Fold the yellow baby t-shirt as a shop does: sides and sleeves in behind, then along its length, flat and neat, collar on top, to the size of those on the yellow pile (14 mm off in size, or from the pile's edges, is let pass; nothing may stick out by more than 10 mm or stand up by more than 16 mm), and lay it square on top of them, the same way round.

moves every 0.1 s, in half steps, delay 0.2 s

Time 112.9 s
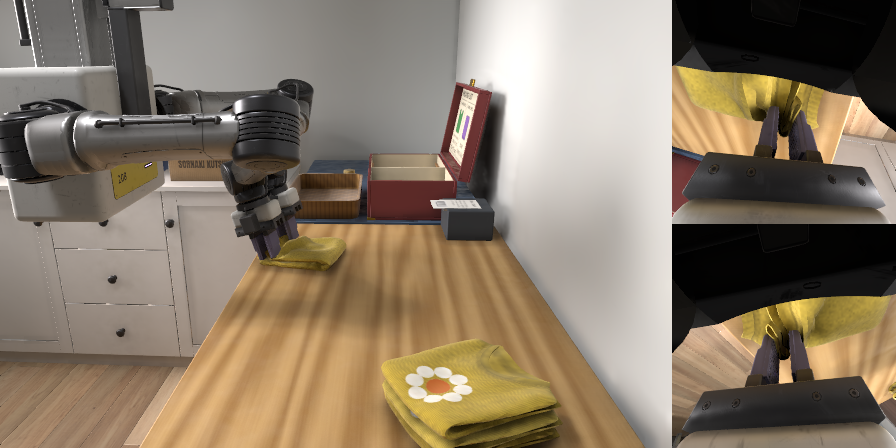C517 R463600512527596491591471471016e474525445 L471600538527596491409529529016e470527617

R492500501 L492500501501500504500
R492500503503500504500 L492500501503500506500
R488500504503500506500 L488500504503500508500
R488500504503500508500 L489500506503500508500
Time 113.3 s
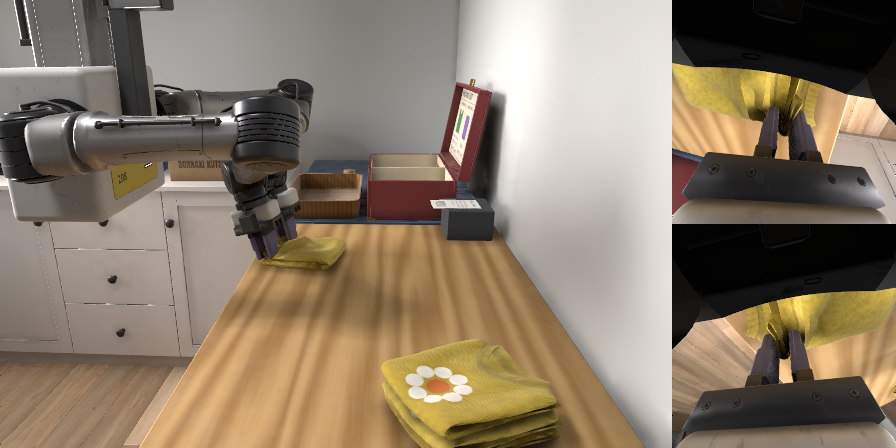C517 R462600513526596492592473471016e474526444 L470600538525596492408526529016e470527617

R488502504503500510500 L488500504503500508500
R488500504504500512500 L488500504503500510500
R488496504504500512500 L488496504504500512500
R488490504504500512500 L488490504504500512500
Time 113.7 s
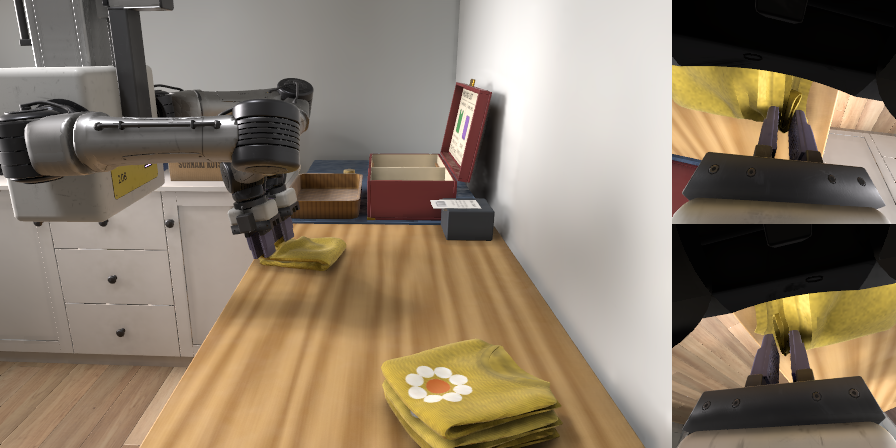C517 R460600514520598494593479470016e474527443 L468600539520598494407521530016e470526617

R490482503504500512500 L490480503504500512500
R494472501504500512500e497482490 L494472503504500512500
R502468500504500512500 L502468500504500512500
R512466496504500512503 L512468496504500512503e500472498
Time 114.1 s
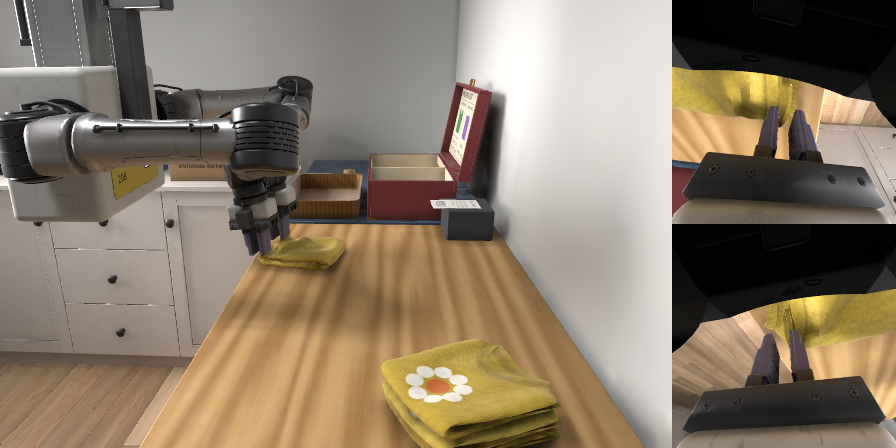C517 R457598514511599497595488470016e473526441 L465597540511599497405512530016e470523618

R517470493501500510500 L517470493501500510500e499472496
R519472493501500508500 L519472493501500508500
R518478495503500506500 L518476495503500508500
R516480496503500506500 L515480494503500506500
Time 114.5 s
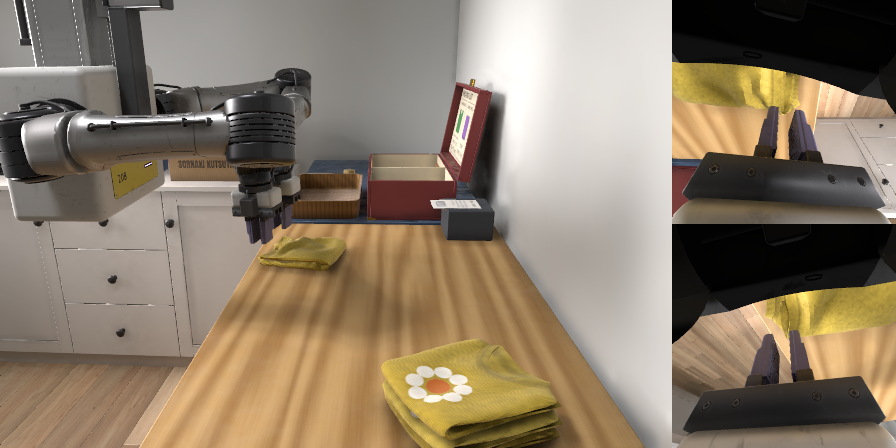C517 R460591514504600498595496470019e472522436 L468591539504600498405504530019e470518617

R514484496 L511484494501500504500
R512488496500500502500 L510490497500500502500
L506494499
L502498500
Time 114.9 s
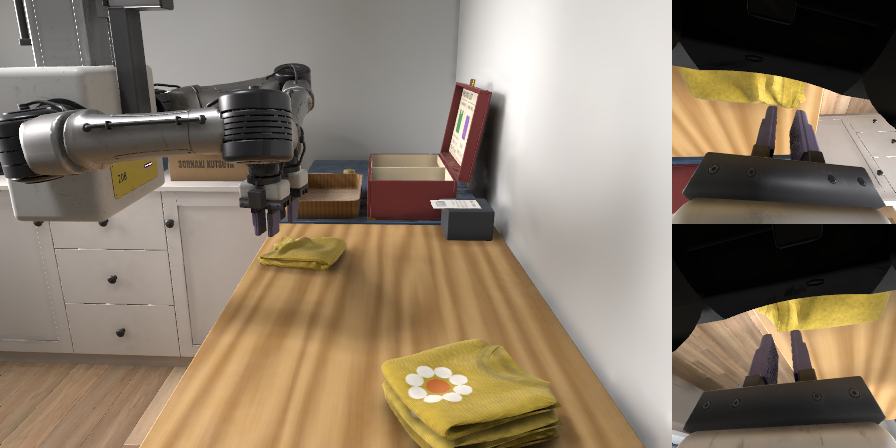C517 R463587513500600500595500470019e472521434 L471587538500600500405500530019e470516616

hold
hold
R504500499500500502500 L504500499500500502500
R508500499 L508500497
R512500496501500504500 L512500496501500504500
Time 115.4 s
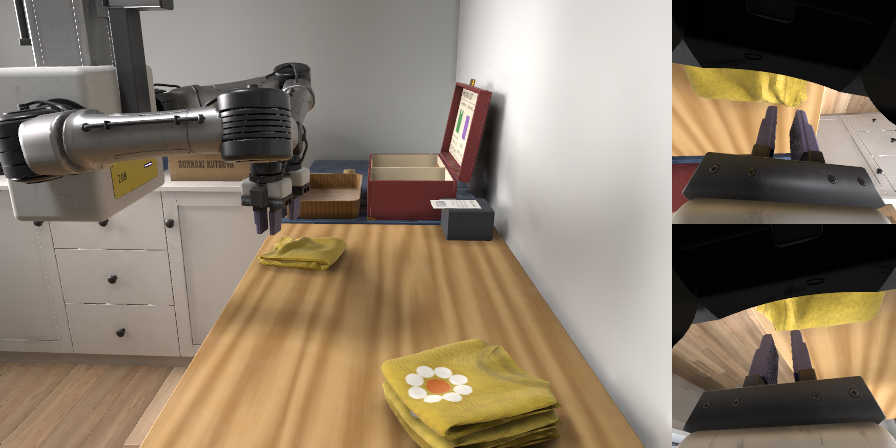C517 R463586513500600500595500470019e472521433 L471586538500600500405500530019e470516616

R512500496501500504503 L512500496503500504503
R514500496503500504500 L516500496503500504500
R518500495503500506504 L518500495501500506504
R521500493503500508500 L521500495501500508500
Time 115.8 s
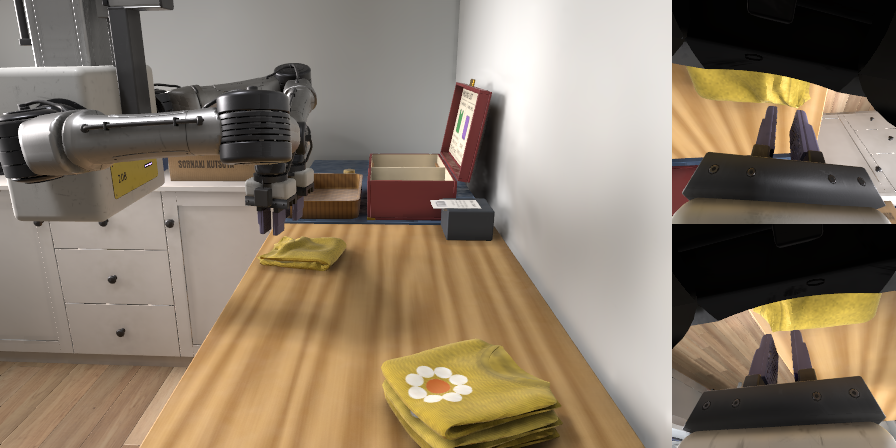C517 R465586512497600500595503470019e471522432 L474586537497600501405497530019e471516614

R523500493501500508500 L523500495503500508506
R527500492501500508500 L527500492503500508500
R531500492503500510504 L531500492503500510500
R535500491504502512500 L533500491504500512500
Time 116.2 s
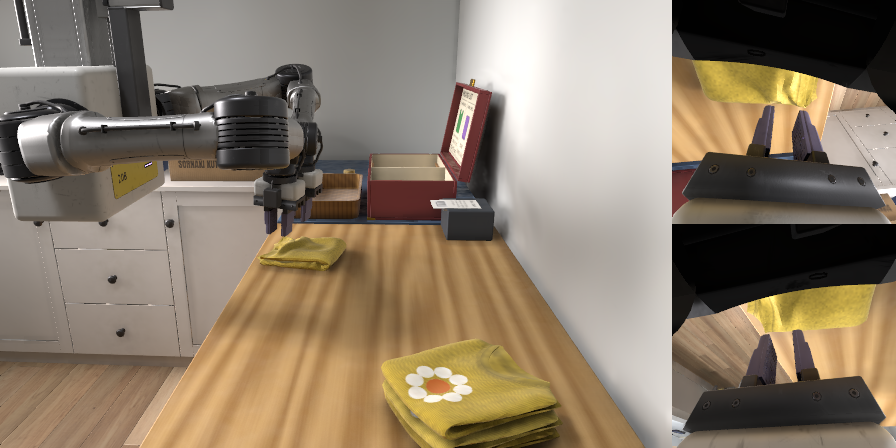C517 R470586511492600502595508470023e471524429 L478586536492600503405492530025e472517612

R537500491504502514503 L537500489504500514505
R539500490506500515500 L539500488504500516500e514500468
R539500488506500515503 L539500488504500516503e514504468
R539500488504500516500 L539500488506500515500e514510468
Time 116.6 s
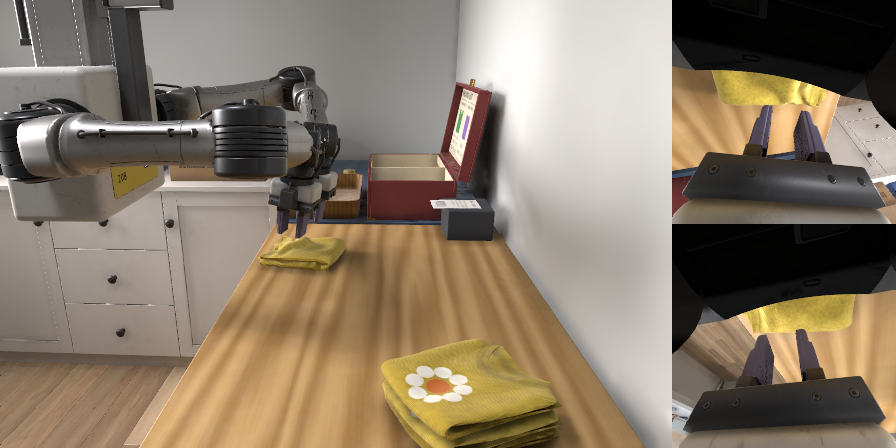C517 R477586509483598505594518470030e470527427 L485586534483598505406482530030e475518607

R539502488505500518500 L539502488507500517500e515512462
R539506488507500517500 L539504488505500518500
R539510488507500517504 L539510488504500516504
R539518488504500516500 L537520489506500515500
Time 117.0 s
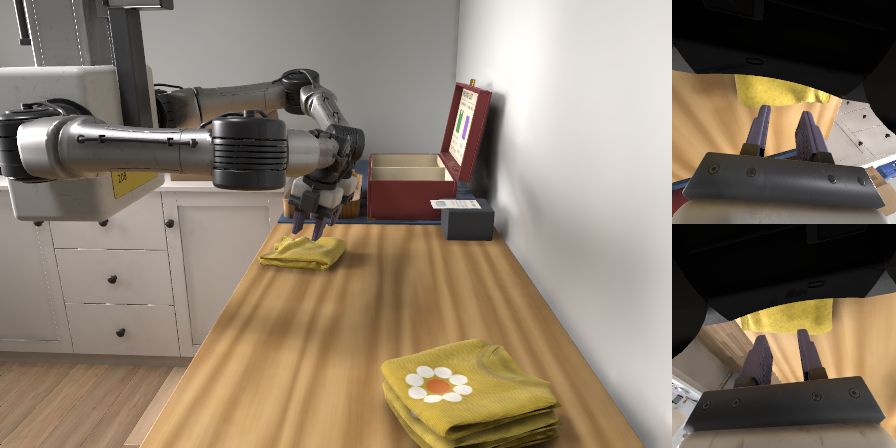C517 R485587506471595509591530471033e470531427 L494587531471595509409469529033e478520599

R537526489504500516500e504520516 L535528489506500515500
R531532490504500516500 L531532490504500516500
R525532492506500515503 L523532493504500516500
R514530496504500512500 L514528496504500512500
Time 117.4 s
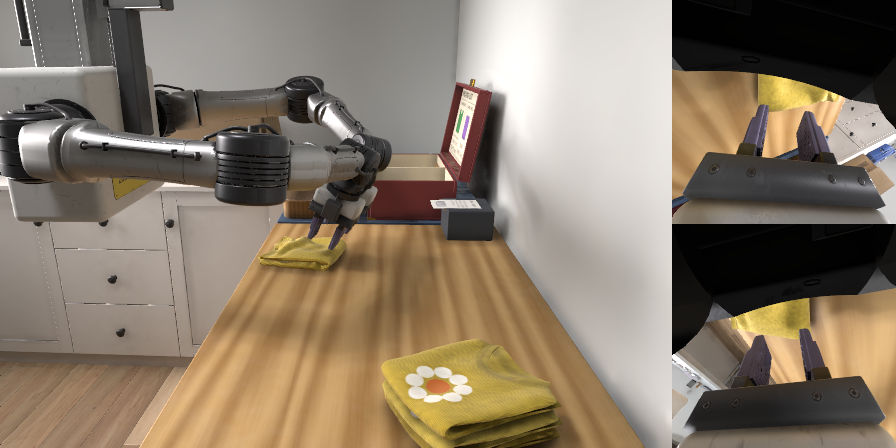C517 R493591504460591512586542472037e471536429 L501591529460591513414458528037e480527590

R506526499503500508500 L506524497503500508503
R502520500 L502520500503500504500
R500516500500500502500 L502518500
R500512500 L500514500
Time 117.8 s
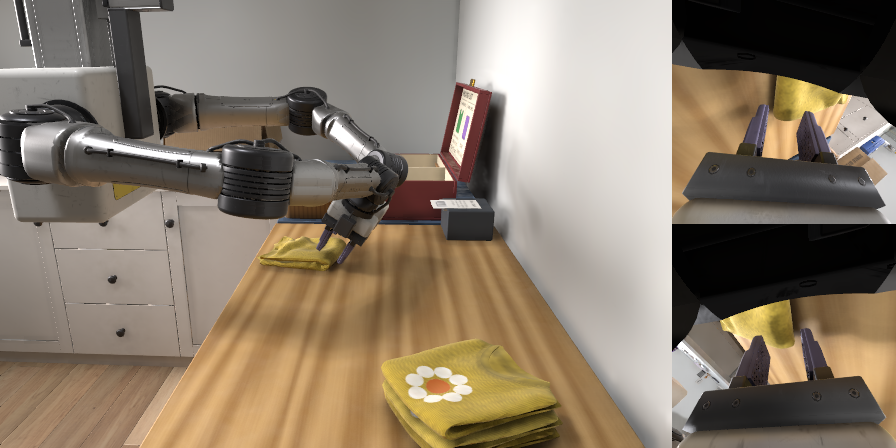C517 R496597503453587515583550474040e471541431 L504597528453587515417450526037e481532585

R498512502 L498512500
R498510500 L498510502
R498508500 L498508502
R500506500 L500506500
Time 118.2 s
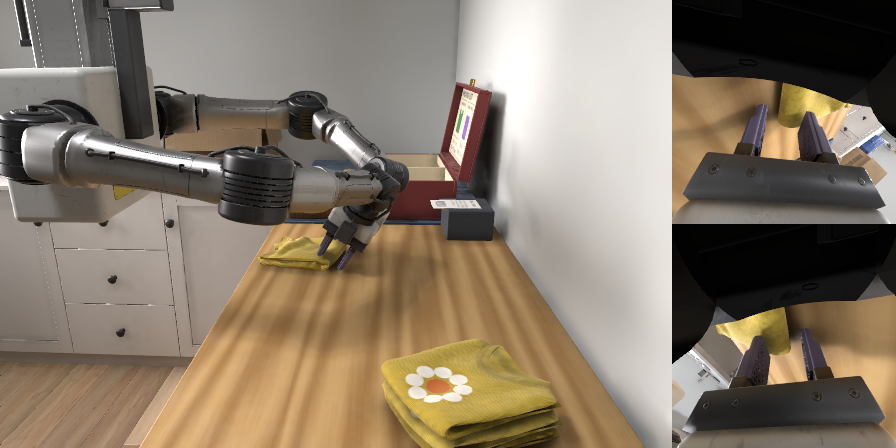C517 R496599503452587515583550474040e471543432 L504599528453587515417450526040e481533585

R500506500 L500506500
R498506500 L498504500e501494496
L498504500
R498504500
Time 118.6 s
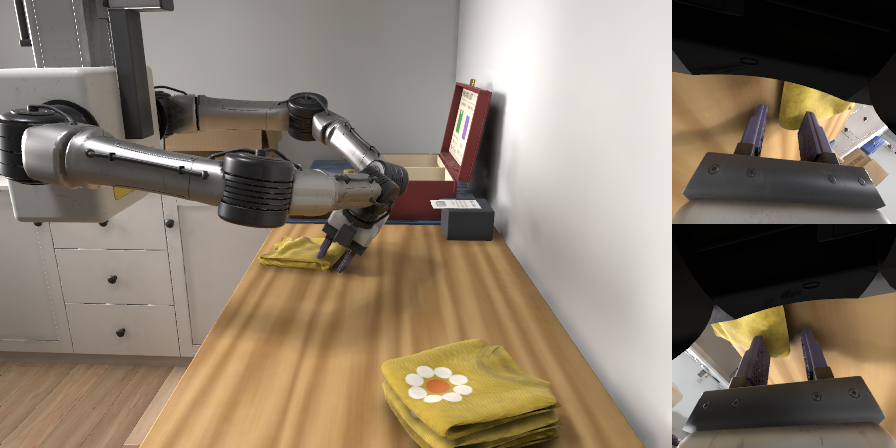C517 R496601503452587515583550474040e471543432 L504601528453587515417450526040e481533585

L498504500
hold
L496506501500500502500
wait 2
R496506501499500494496 L496506501499500492496
R496508501496500486492 L496508501496500484492
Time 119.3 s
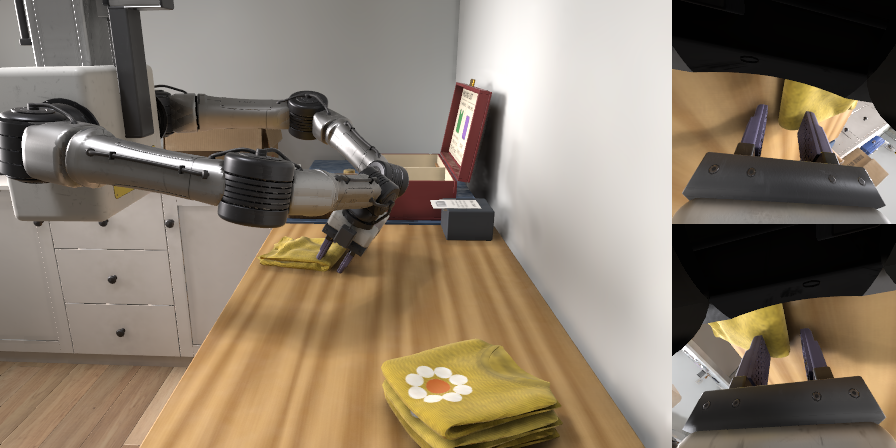C517 R496601503453587515583550474040e471543432 L504601528452587515417450526040e481533584

R496510501493500481500 L496510501493500481500
R496510501493500479490 L496510501493500481489
R494508501493500479500 L494508503493500481500
R494508503493500481496 L494508501493500481496
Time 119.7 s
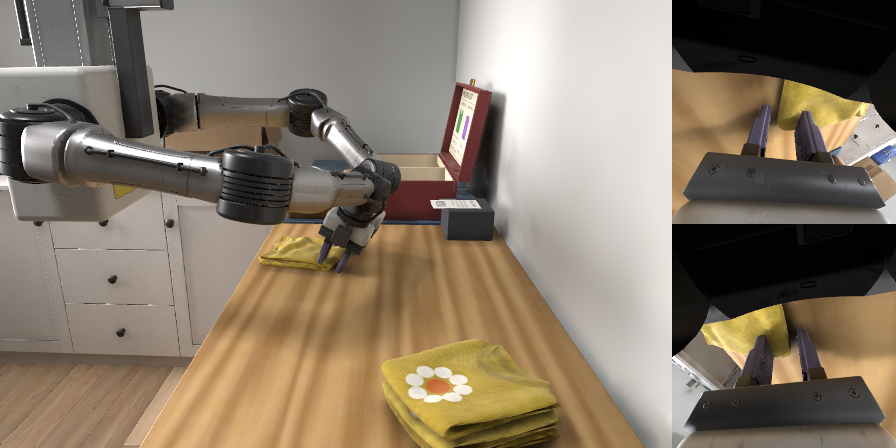C517 R496602503464593511588538472029e471541430 L503602528464593512412462528029e481531589

R494506501496500488500 L494506503496500486500
R494504501499500494496 L494504501499500494496
R494504501 L496504501500500500500
R496504501500500502493 L496502501500500502494
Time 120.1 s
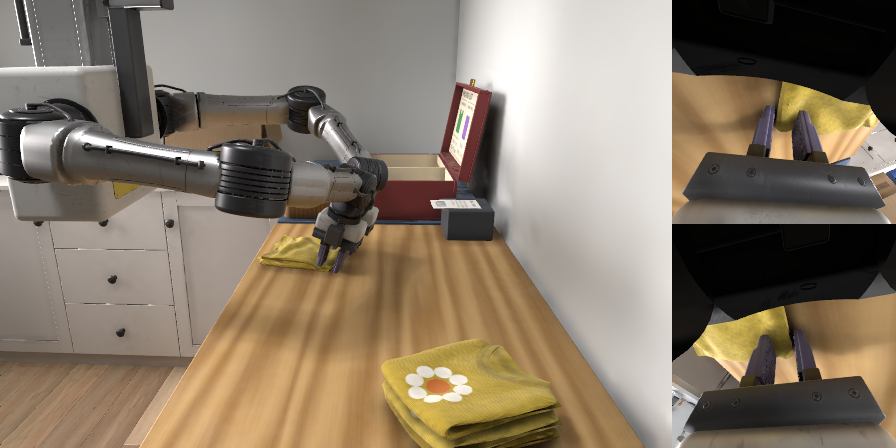C517 R495603503473596509591528471021e470539429 L502603529473596509409472529021e480530593

R494504501501500506500 L494502503501500504500
R494504501501500506496 L494504503503500506495
R494504501501500506500 L494504503503500506500
R492504501501500504496 L492502501501500506496
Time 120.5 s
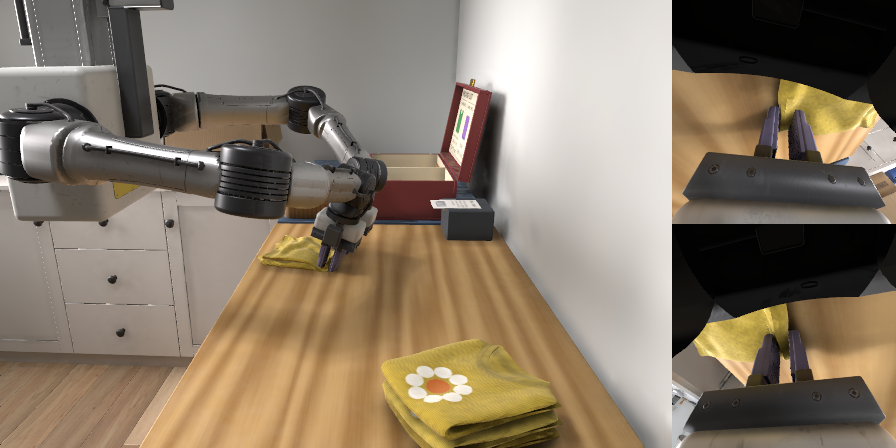C517 R494603504471595509591531471013e470540429 L502603529471595509409470529012e480531593

R492504501501500504500 L492502503501500506500
R492504501503500506497 L492504503503500504497
R494502501 L492502501
R494502501 L492504501500500502500
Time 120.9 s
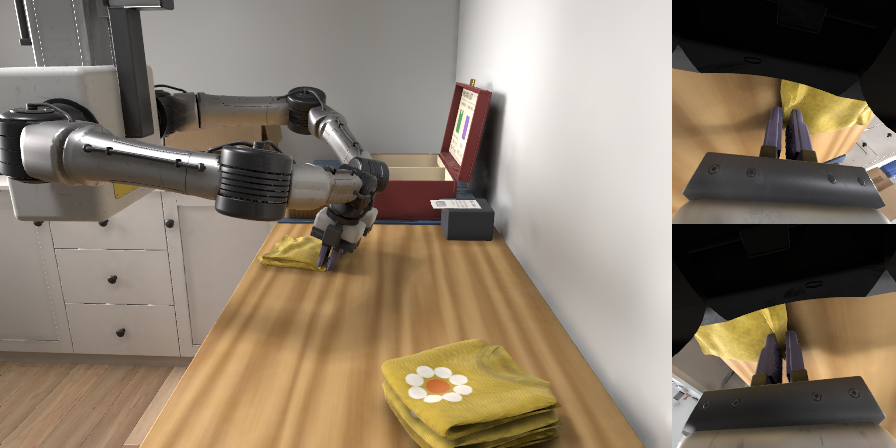C517 R493603504468594510590534471005e470540429 L501603529468594510410466529007e480531592

Re503492504
hold
R498502498500500500508
R496502499500500500490
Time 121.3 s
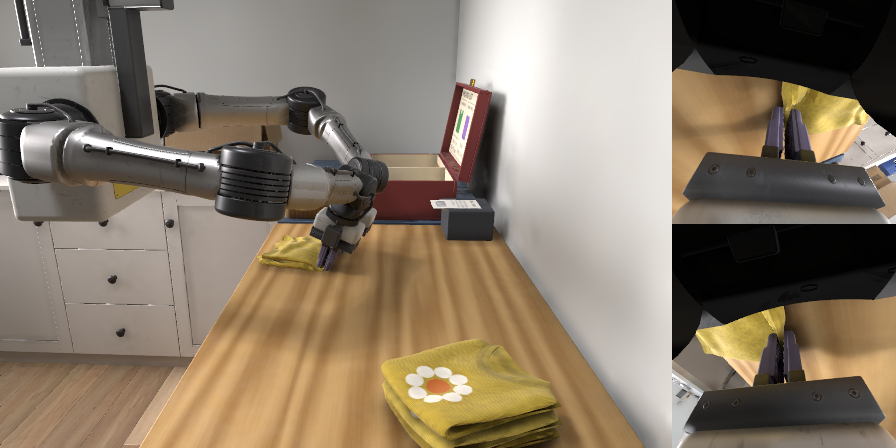C517 R493603504467594511589534471005e470540429 L500602529467594510411466529007e480531593

hold
hold
R498502500
L496504503
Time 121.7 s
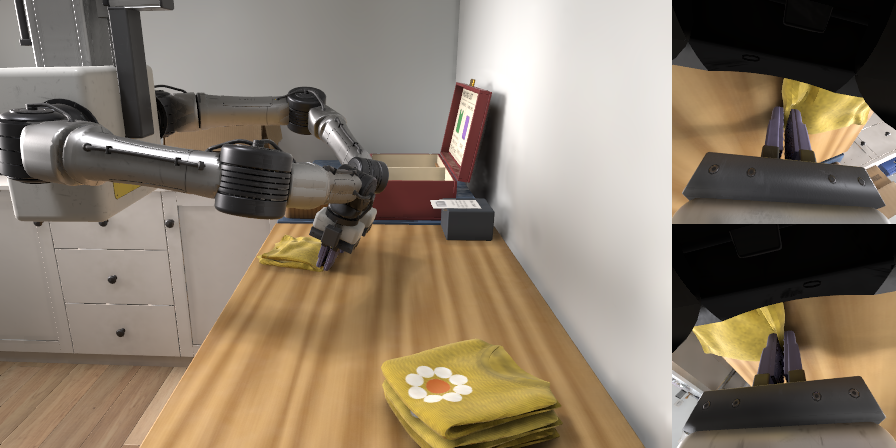C517 R493603504468594511590534471004e470539429 L500602529467594510411466529007e480531593

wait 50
R496500501 L498502500
R498498500
R498498500 L498500500500500498500
R498496500498500498500 L498498500
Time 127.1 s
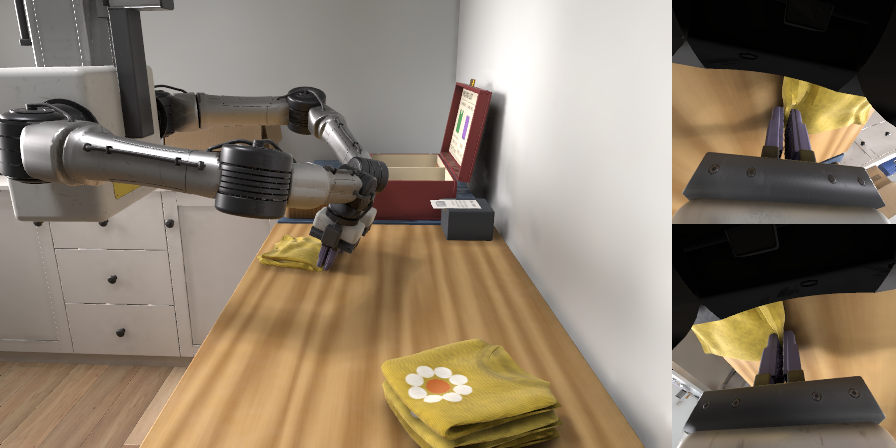C517 R492602504468594511590534471004e470539429 L500602529467594510411466529007e480531593

R498494500 L498496500
R500494500 L498494500
R500492500500500498500e500498498 L500492500500500498500e500486502
R500488500e499490496 L500488502
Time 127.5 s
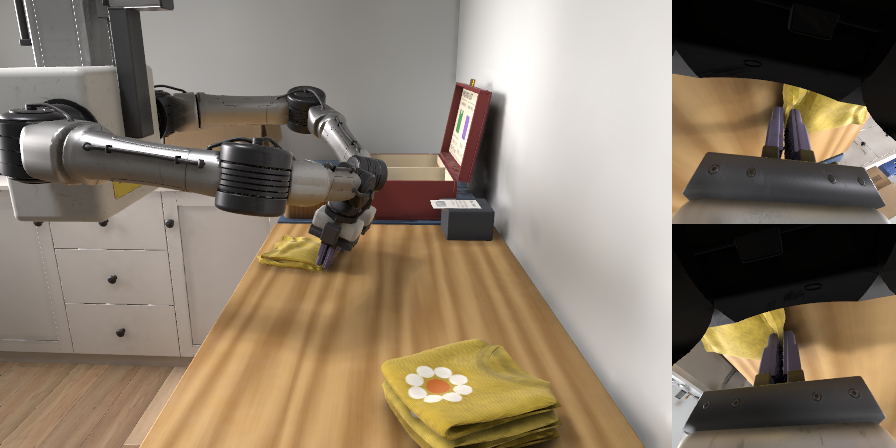C517 R492601504468594510590533471004e471538429 L500601529468594510410466529006e480530593

R500486500500500498500e499488496 L500486500499500496500
R500484498499500496500 L500486500
R498482500 L500482500499500496490
R498480500499500496500 L498478500
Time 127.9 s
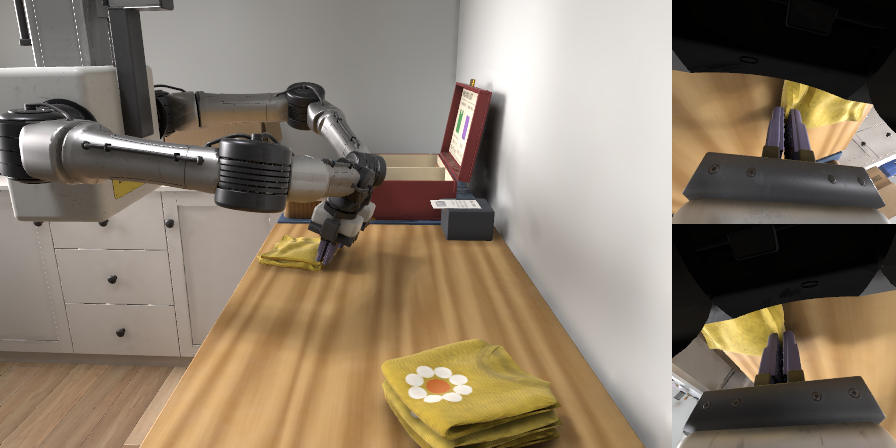C517 R492599504470595510590532471004e470536428 L500599529470595510410469529006e480527594

R498476500497500496500 L498474500497500496500
R498472500497500496500 L500472502497500496500
R498468502497500496500 L500470502497500496500
R498466500499500494500 L498466500499500494500
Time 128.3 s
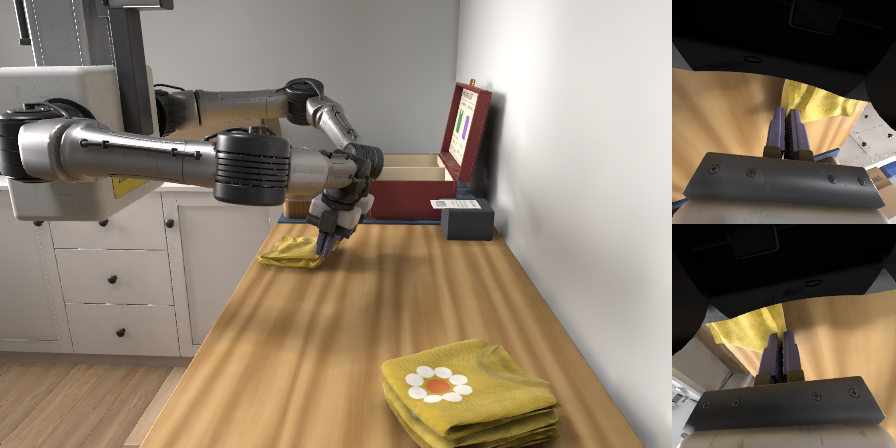C517 R492594504473596509591529470004e470533428 L500594529473596509409471529005e479524596

R498462500497500490500 L496462501499500490500
R496460501496500486500 L496458501496500486500
R494454503493500483500 L496454503494500485500e487462524
R494452503493500483500e495448497 L494452503493500483500
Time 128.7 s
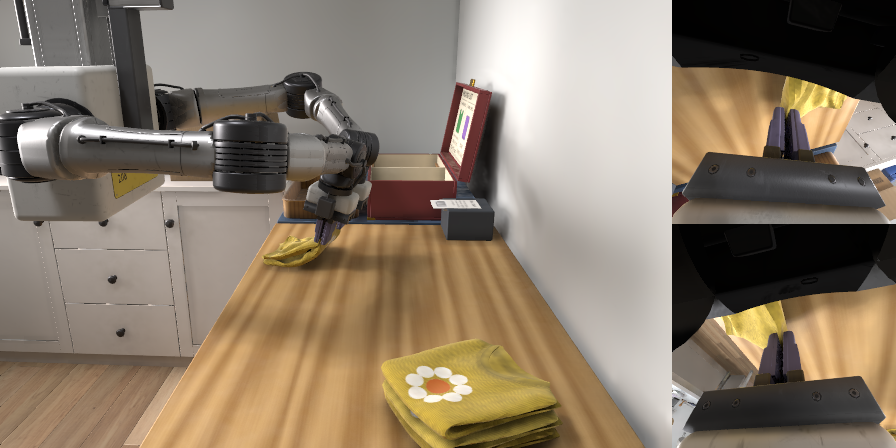C517 R491587504478597507593523470004e470528427 L499587530478597507407477529005e478519599

R494448501493498483500e496448501 L492450503495500482500
R494448501495498482500 L494448501495500482500
R496448501495500482500 L496448501493500483500
R498452500493502483500 L498452500493500483500
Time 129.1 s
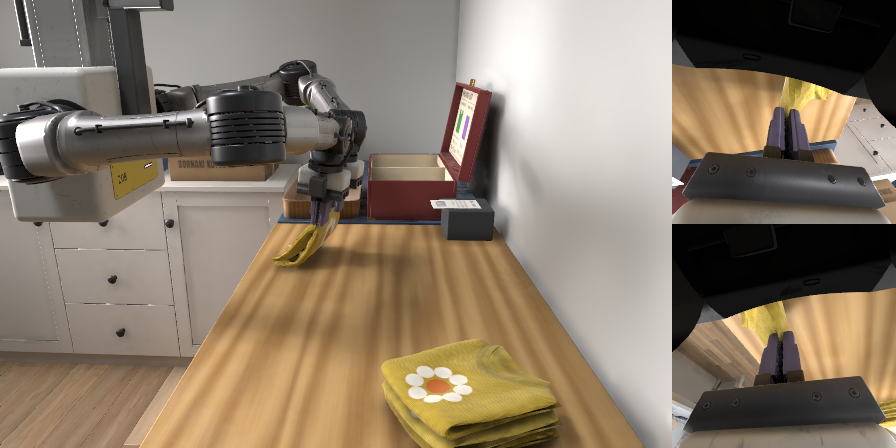C517 R490576505491600503595510470004e469518426 L498576530490599503405490530005e475511604

R500454500493500483500 L500454500495500482500
R502458500494500485500 L504456499496500484500
R504460499496500486500 L504462499496500486500
R504464499496500486500 L504464499496500486500
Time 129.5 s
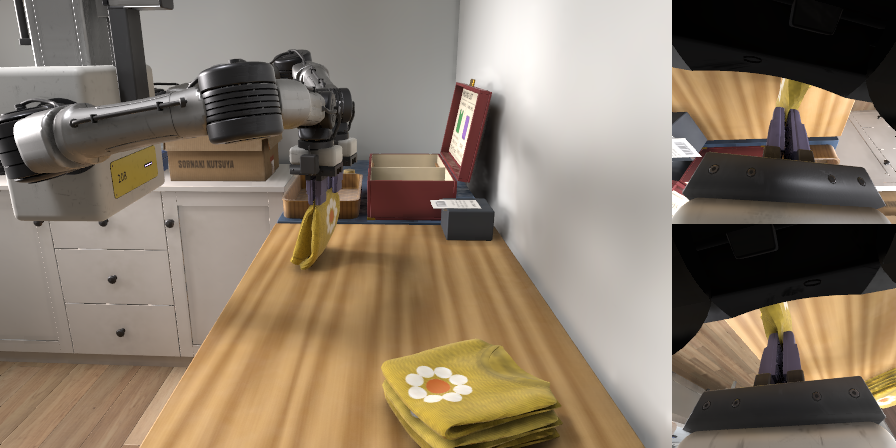C517 R490566505503600499595496470004e468510427 L498566530503600499405503530005e472506608

R504466499496500486500 L504466499496502486500
R504470499496500488500e493468505 L504468499496502486500
R504472499496500488500 L504474499496500488500
R504476497497500490500 L504476499497500490500e491482505
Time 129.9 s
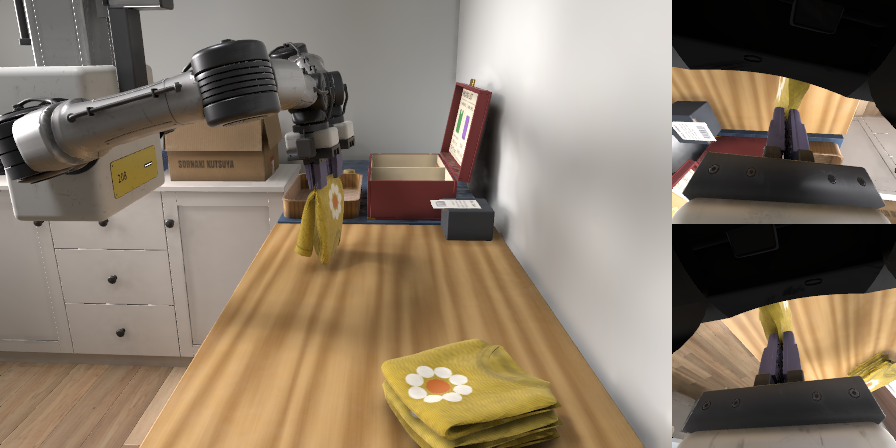C517 R491559505513599496594487470004e467504427 L499559530513599496406513531005e470502610

R502480498497500492500 L504478497497500492500
R504482499497500492500 L502482498497500492500
R504484499497500492500 L502486500499500494500
R502486500 L504486499499500494500
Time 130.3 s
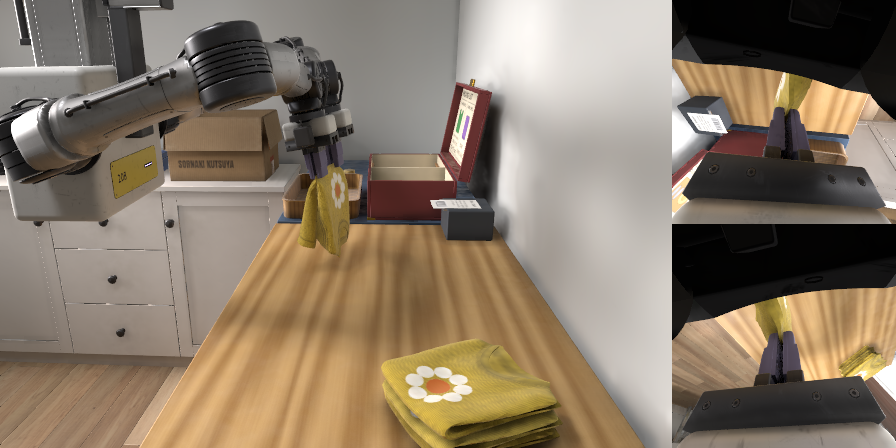C517 R491554504519598494593480470004e466500428 L499554530519598494407520530004e468499611

R502490500499500496500 L504488499
R502490500499500496500 L502490500497500496500
R502492500499500496500 L500492500497500496500
R502492500497500496500 L500494500499500496500
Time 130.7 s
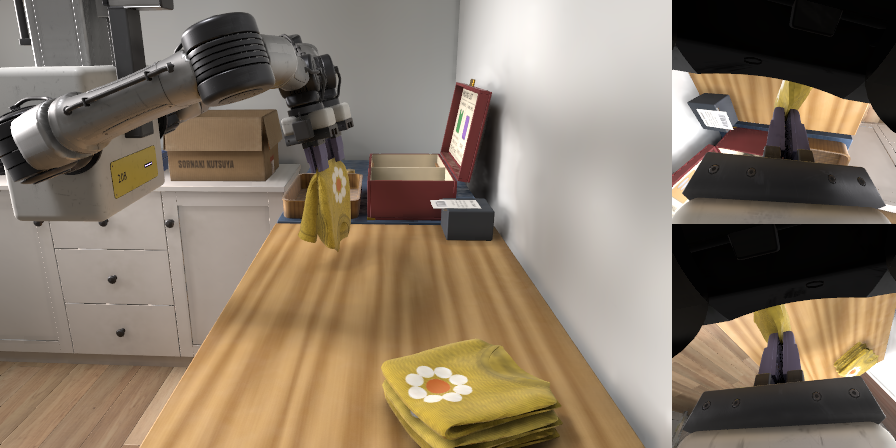C517 R492551504523597493592476470004e465498428 L500551530523597493408524530004e467498611

L502496500
hold
hold
hold
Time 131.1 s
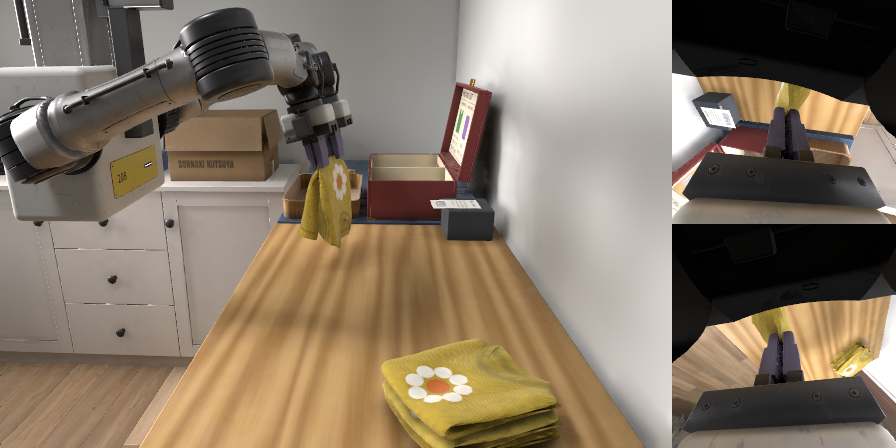C517 R492550504525597492592474471004e465497428 L500550530525597492408526530004e467498612

hold
hold
hold
hold
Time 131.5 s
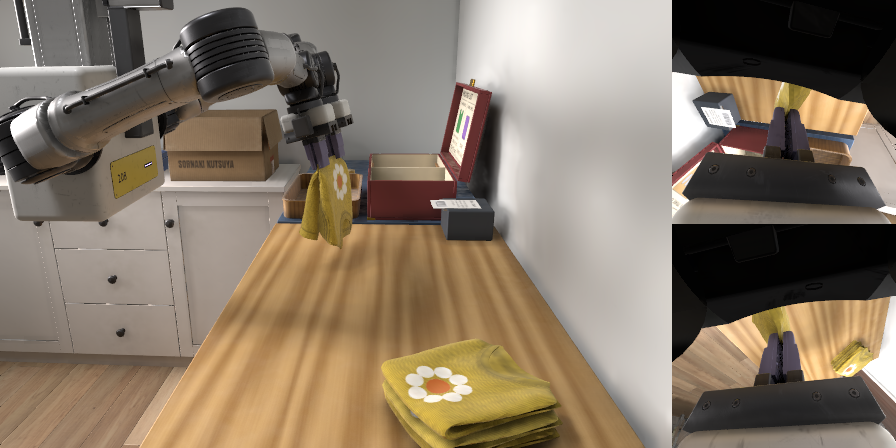C517 R492550504525597492592474470004e465497428 L500550530525597492408526530004e467498612

hold
B500499500
B500495501
R500500498 B500488503
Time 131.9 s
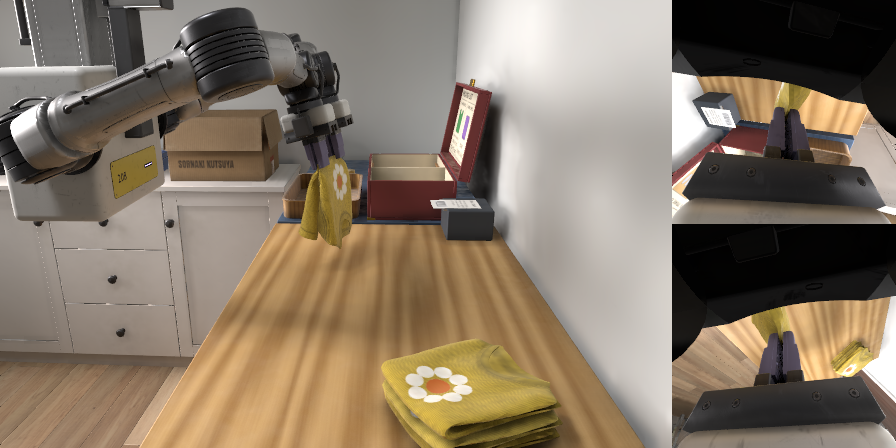C517 R492550504525597492592474470004e465497428 L500550530525597492408526530004e467498611

B500479504
B500470505
B499462507
B499455509
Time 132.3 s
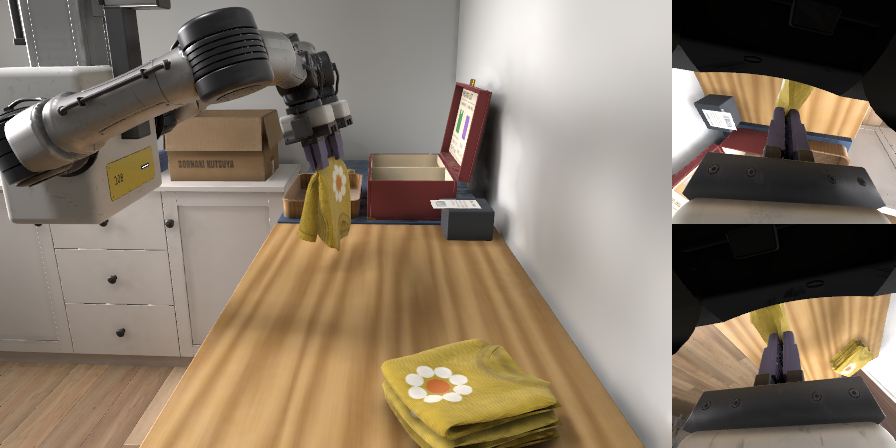C517 R492550498525597492592474471004e465497421 L499550523525597493408526529004e466498605

B499449510
B498444511
B497439512
B497434513
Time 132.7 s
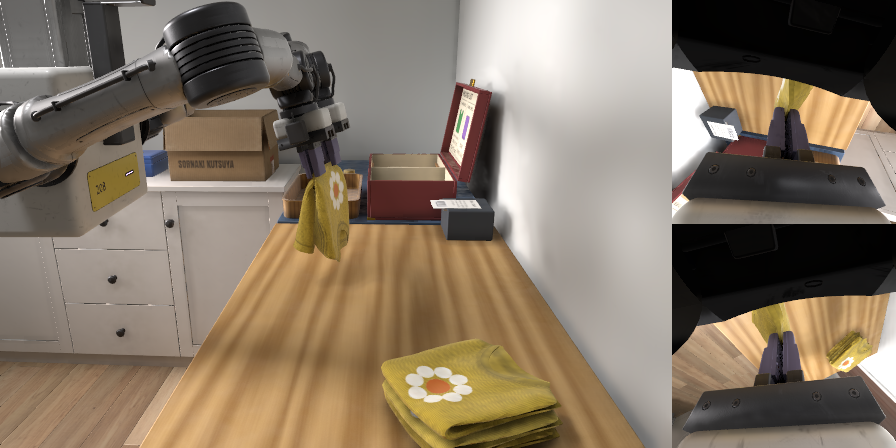C517 R490550480525597493593474474004e466497403 L497550506525597493407526526004e461498587

B496430513
B495428513
B495427514
B494427514
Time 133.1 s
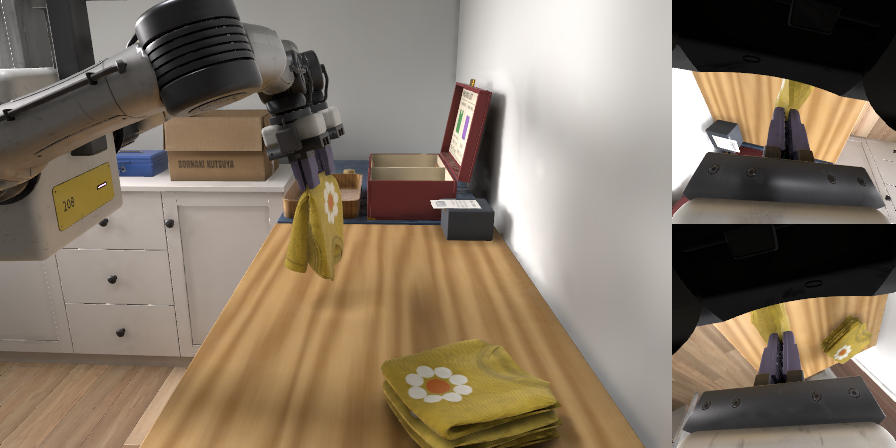C517 R488550456525597494594474478004e467497378 L494550482525597494406526523004e455498561

B493427514
B492428514
B492430514
B492434513
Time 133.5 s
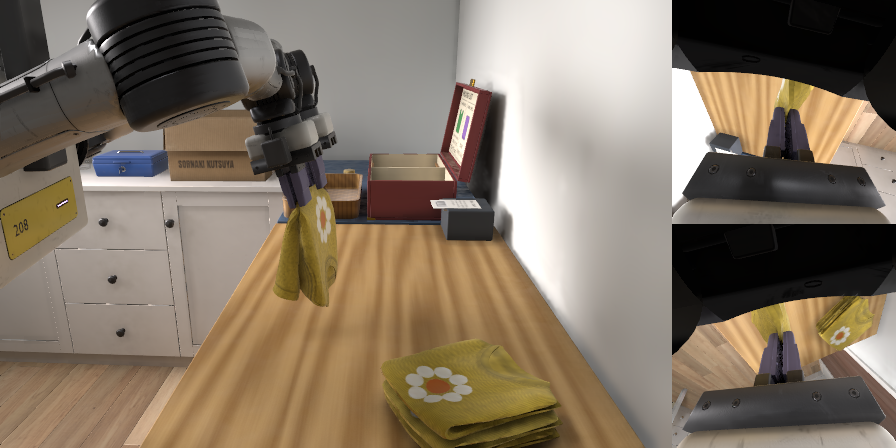C517 R486550430525597495595474481004e468497352 L491550456525597495405526519004e449498534

B491438512
B491444511
B492449510
B493456508
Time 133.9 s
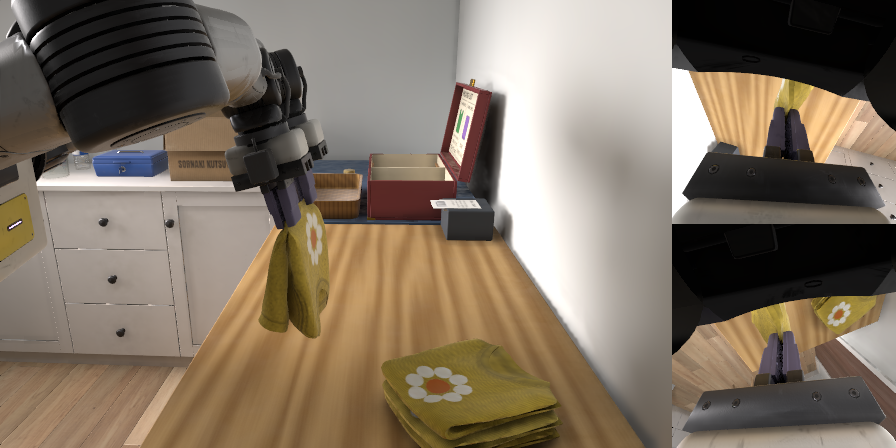C517 R483550408525597496595474485004e468497329 L488550434525597496405526515004e443498510

B494462507
B495470506
B496477505
B497486503
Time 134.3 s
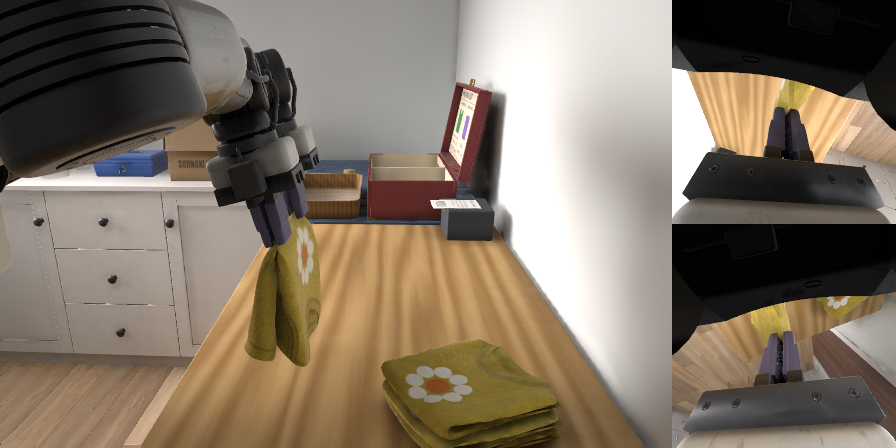C517 R482550394526597496596474487004e469498314 L486550420526597497404526513004e439498495

B499494501
hold
hold
hold
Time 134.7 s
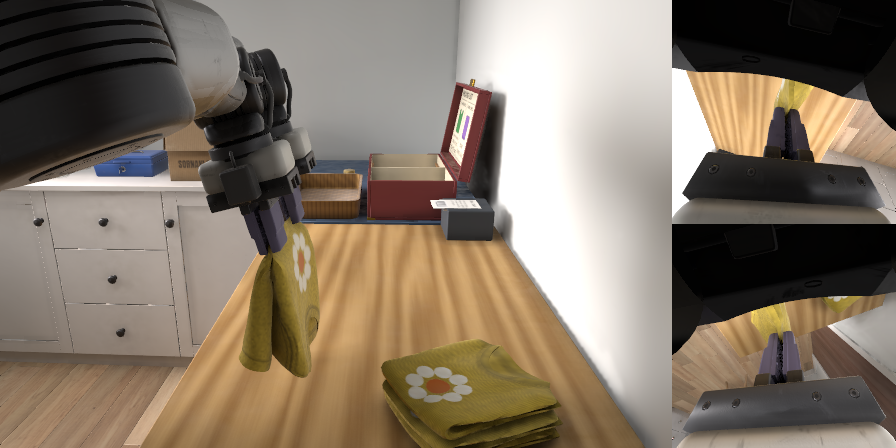C517 R482550391526597496596474487004e469498311 L485550417526597497404526513004e438498492

hold
hold
hold
hold
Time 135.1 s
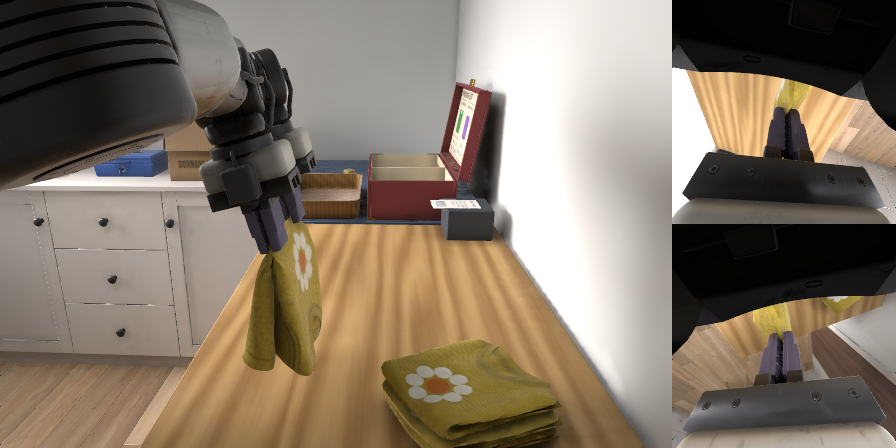C517 R482550391526597496596474487004e469497311 L485550417526597497404526513004e438498492

hold
hold
hold
hold
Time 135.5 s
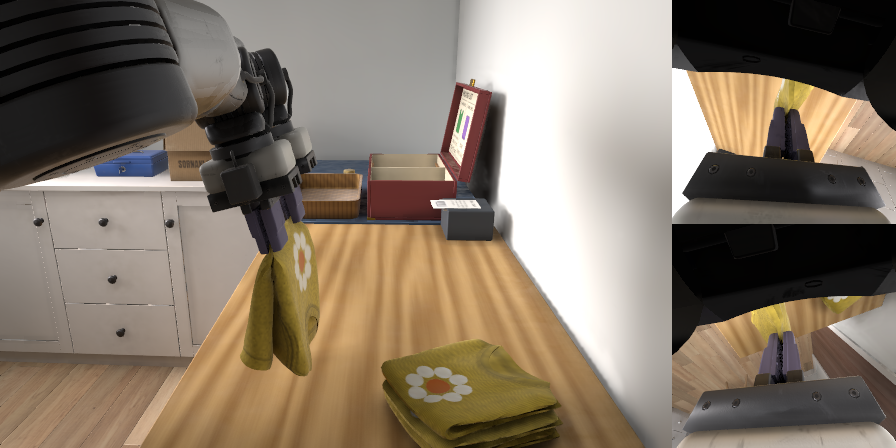C517 R482550391526597496596474487004e469497311 L485550417526597497404526513004e438498492

hold
hold
hold
R502498498 L502498498
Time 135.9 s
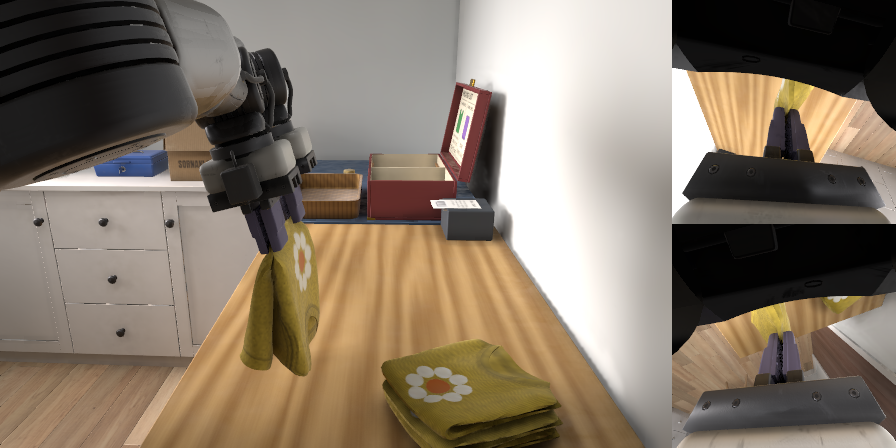C517 R482550391526597496596474487004e469497311 L485550417526597497404526513004e438498492

R506496498500498498500 L504496498500498498500
R508496496 L506496496500496498500
R508496496500496498500 L506496496500496498500
R510496494 L506496496
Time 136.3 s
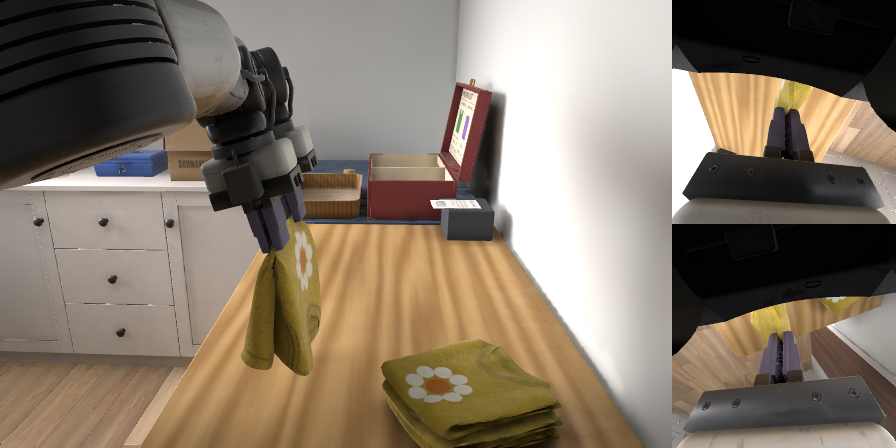C517 R483550390526596497596473488004e469497311 L486550417526596497404527512004e439497491

R510494494500496498508 L506494496500496498508
R512494494500496498500 L508494496500496498500
R514492495500494498500 L510492494500494496500
R518492493500494496500 L512492494500494496500
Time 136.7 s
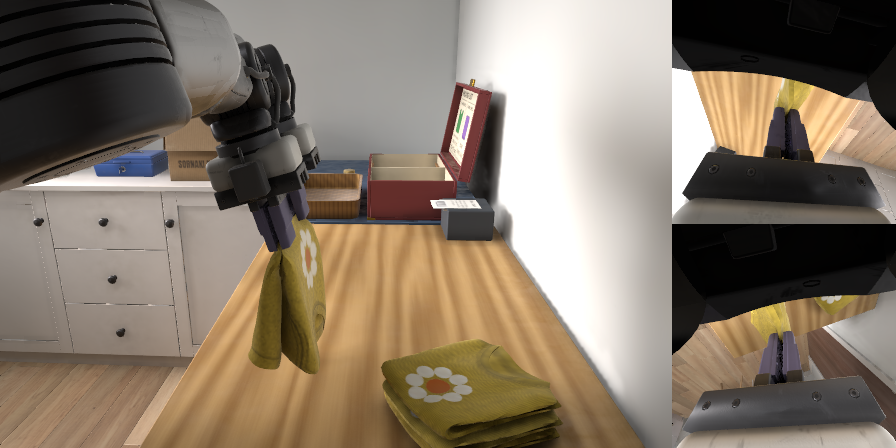C517 R485549389528596497596472491004e469497309 L488549416527596498404528509004e439497490

R520492493500494496507 L514490493500494496505
R522492491500494496500 L516490493498494496500
R524490491500492496490 L518490491498492496490
R528488491500492496500 L520490491500492496500
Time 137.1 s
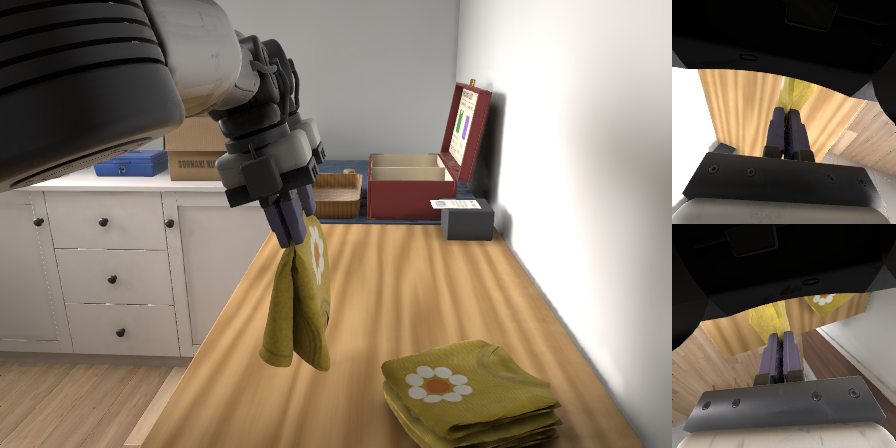C517 R489547388530595499595470495005e468498307 L490547414530595499405530505005e440496488

R532488489498492494500 L522490491500490494500
R536490489498490494500 L526490489500490494500
R538490489500488494500 L530490489500488494500
R544492490500488494500 L534490489500488494500
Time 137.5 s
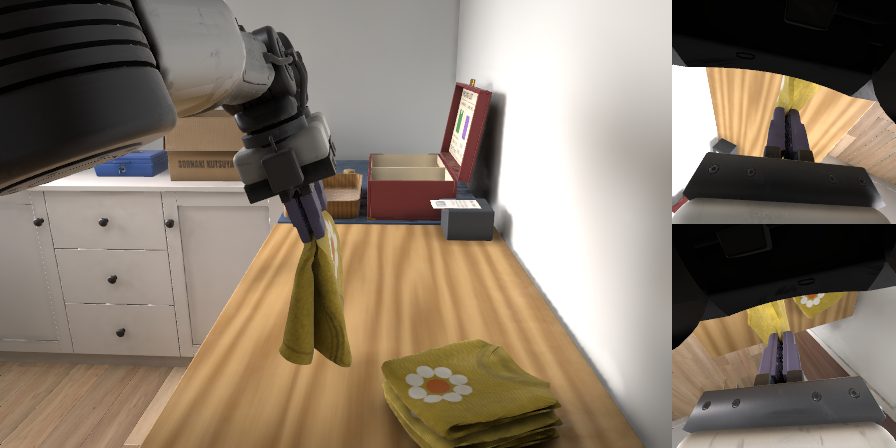C517 R496545386533594500594467501004e468498305 L495545412534594501406534499004e442495484

R548494490500488492500e498502490 L536494489500488492500
R554496490500488492500e498502490 L543496488500488492500
R560496490502488492500 L549498488500488492500
R568496489502488494500 L555498486500488494500e518498461
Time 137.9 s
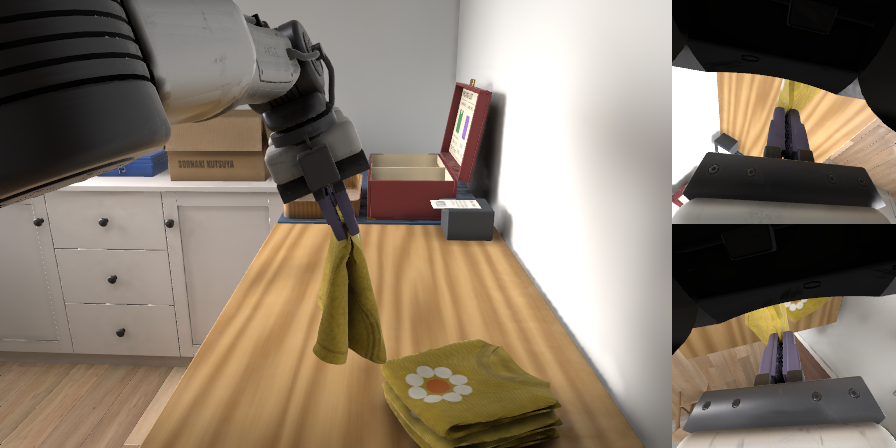C517 R506543384537593504592462509004e468499303 L503543410538593504408538491004e445494479

R574498489502486494500 L561498486500486494500
R578498489500486492500 L567496487500486492500
R580498489500486492500 L569498487502486492500
R582498491502486492500 L571498487502486492500
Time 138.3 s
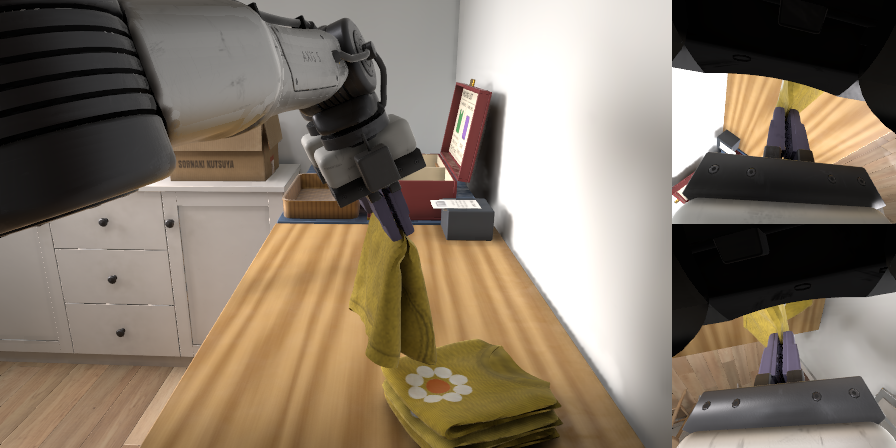C517 R521543381541591508589459517004e469503303 L516543407541591508411542482004e449495470

R582500491502486492500e507514516 L570498489502486492500
R578498493502488492500 L566500491500488492500
R572498497502488492500 L562500494500488492500
R564502500502488492500 L556500498502488492500e514510450
